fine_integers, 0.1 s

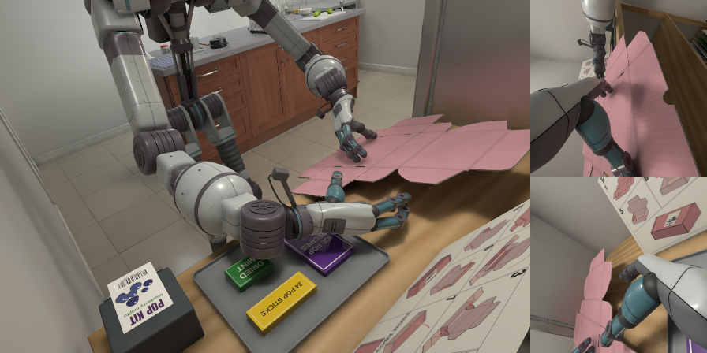R 807 -74 949, -27 95 -13, 95 25 -18, 119, tips 21 -14 152, 30 130 154, 6 130 154. L 653 164 890, 75 19 -63, -37 92 -17, 119, tips 22 40 133, 30 -156 135, 6 -156 136. Base. Camera 1120 -558 1363, -68 49 -54, 65 75 -14
80700,-7364,94873,-11887,-13108,-8242,11900,2132,-1391,15180,3001,12972,15351,599,13026,15434,65254,16403,89039,-5124,21931,137,11900,2205,4017,13324,3014,-15569,13477,583,-15598,13553,0,0,0

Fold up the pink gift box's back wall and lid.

80752,-7414,94849,-11887,-13099,-8236,11900,2125,-1336,15165,2994,12981,15386,603,13041,15432,65347,16388,88879,-5162,21918,32,11900,2446,3860,13467,3024,-15545,13492,581,-15596,13560,5,-6,1
